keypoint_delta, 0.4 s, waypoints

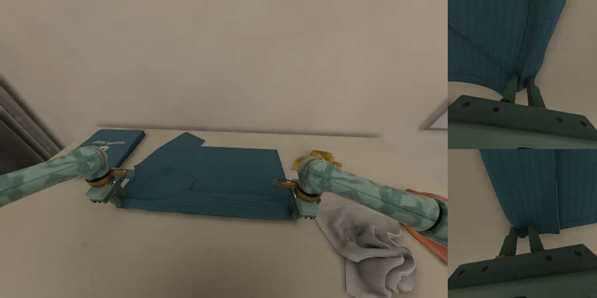R 239 504 254, -1 100 0, 8 0 100, 23. L -384 504 304, 1 100 0, -8 0 -100, 21. Base. Head 7 40. Camera 1341, 0 64 77, 100 0 0

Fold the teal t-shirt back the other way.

R501502502501501515499501486 L500502502501501514499501487 B500500500 E501500
